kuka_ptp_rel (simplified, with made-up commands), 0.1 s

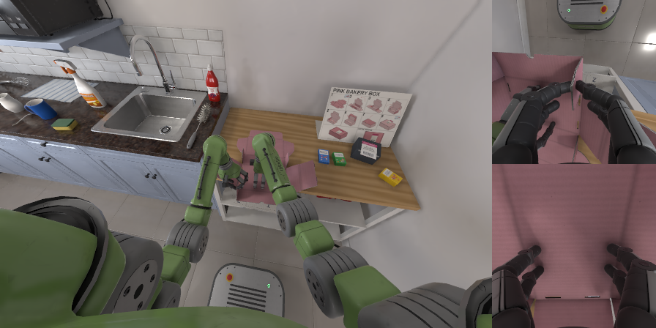R joints -24 28 26 44 41 -120 -119, 574 24 817, 0 0 -100, -100 -7 0, 100, tips 19 -58 147, 18 58 146, -18 58 146, -18 -59 146. L joints -2 -14 59 69 74 -145 -21, 480 120 873, 1 -27 -96, -6 96 -27, 0, tips 19 8 146, 18 -7 142, -18 -31 147, -18 31 147. Torso joints 701. Base. Camera 104 14 1540, 60 10 -80, 17 -99 0

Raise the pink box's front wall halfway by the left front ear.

R: GRIP(102.3)
L: PTP_REL {A1 0.11, A2 2.37, A3 -0.87, A4 -1.75, A5 -0.35, A6 0.43, A7 -0.51}
